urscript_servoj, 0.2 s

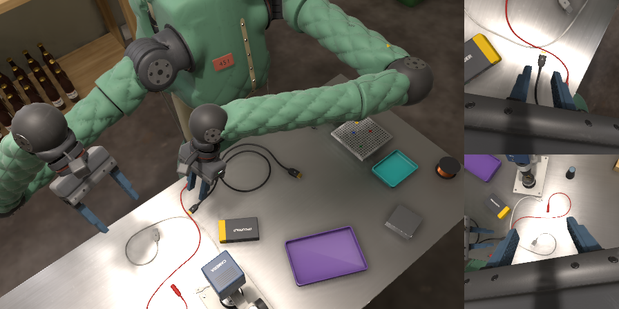R joints 16 76 35 128 -85 105 13, 505 -538 254, 57 13 -81, 35 -93 10, 76. L joints 95 -1 -80 111 -95 78 -145, 469 -360 72, 7 -38 -92, -98 -19 0, 32. Torso joints 447. Camera 936 -505 931, -48 27 -83, 59 80 -9
servoj([0.2713, 1.3321, 0.6081, 2.2386, -1.4880, 1.8341, 0.2290]) # right
rq_move(79) # right
servoj([1.6585, -0.0222, -1.3961, 1.9361, -1.6523, 1.3690, -2.5360]) # left
rq_move(181) # left
set_torso([0.447])

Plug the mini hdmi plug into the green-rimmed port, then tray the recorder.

servoj([0.2713, 1.3312, 0.6090, 2.2389, -1.4882, 1.8348, 0.2289]) # right
servoj([1.6577, -0.0273, -1.4021, 1.9334, -1.6588, 1.3674, -2.5401]) # left
